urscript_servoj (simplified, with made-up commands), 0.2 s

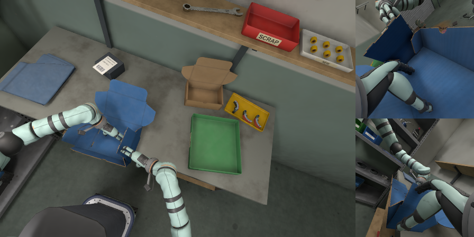R joints 31 45 -21 109 114 -66 -15, 449 -104 951, 0 51 -86, 35 80 48, 81, tips 13 -10 103, 18 89 104, 3 90 105. L joints 64 31 -52 70 115 -78 -28, 529 29 863, -6 -3 -100, -1 100 -3, 81, tips 13 8 103, 18 -89 104, 4 -91 105. Torso joints 249. Base. Camera 329 -245 1757, 43 0 -90, 32 -94 15
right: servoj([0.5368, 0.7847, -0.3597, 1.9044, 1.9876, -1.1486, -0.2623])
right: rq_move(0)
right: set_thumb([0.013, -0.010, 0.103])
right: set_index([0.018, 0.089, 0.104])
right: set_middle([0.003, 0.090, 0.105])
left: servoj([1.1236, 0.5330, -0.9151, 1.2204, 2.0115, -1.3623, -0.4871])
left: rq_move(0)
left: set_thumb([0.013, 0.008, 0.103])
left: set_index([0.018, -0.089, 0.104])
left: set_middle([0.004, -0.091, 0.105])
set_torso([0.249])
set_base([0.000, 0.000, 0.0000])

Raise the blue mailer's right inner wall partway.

right: servoj([0.6123, 0.8839, -0.4203, 2.0215, 1.7931, -1.1206, 0.0573])
right: set_index([0.018, 0.090, 0.104])
right: set_middle([0.004, 0.089, 0.105])
left: servoj([1.1203, 0.5262, -0.9267, 1.2044, 1.9999, -1.3636, -0.4845])
left: rq_move(33)
left: set_thumb([0.017, 0.005, 0.103])
left: set_index([0.019, -0.089, 0.105])
left: set_middle([0.003, -0.079, 0.107])
set_base([0.000, 0.000, 0.0001])
